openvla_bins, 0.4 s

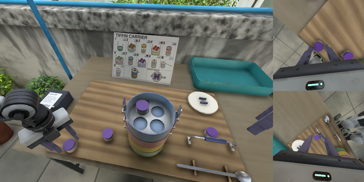R 373 100 351, 0 69 72, -82 42 -40, 55. L -282 212 470, 0 69 72, 71 -51 48, 60. Base. Camera 547, 0 -69 -72

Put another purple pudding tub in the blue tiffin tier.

128 128 128 128 128 128 110 127 137 137 128 128 128 119 128 128 128
